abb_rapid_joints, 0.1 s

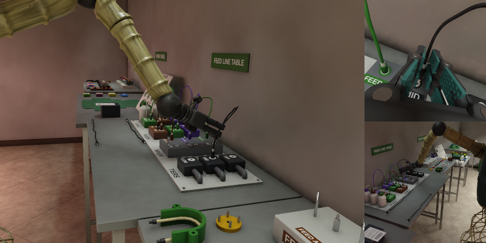R joints 119 -8 -28 99 -19 45 38, 942 -418 102, 90 -9 -43, -11 -99 0, 12. Torso joints 624. Camera 215 -1279 378, 54 82 -22, 84 -54 4
MoveAbsJ [119.5,-7.6,-27.6,99.3,-18.9,45.3,38.0], vmax, fine, tool0;
g_MoveTo 11.6;
Set_torso [624.1];

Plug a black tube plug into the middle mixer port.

MoveAbsJ [119.0,-7.7,-27.5,98.7,-18.5,45.1,37.9], vmax, fine, tool0;
g_MoveTo 9.2;
